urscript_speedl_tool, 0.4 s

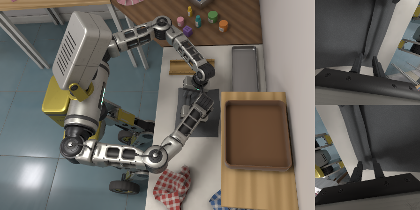R -73 1178 518, -39 92 4, 91 39 -11, 29. L -55 1179 658, -39 92 4, -92 -39 9, 29. Base. Camera 1222, -15 88 46, 98 17 0

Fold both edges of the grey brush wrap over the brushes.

speedl(in_tool([-0.072, -0.040, -0.058, -0.29, 0.06, 0.26]), a=5) # right
rq_move(188) # right
speedl(in_tool([0.014, 0.019, -0.038, 0.24, 0.06, -0.34]), a=5) # left
rq_move(165) # left
set_base([0.000, 0.000, 0.000])
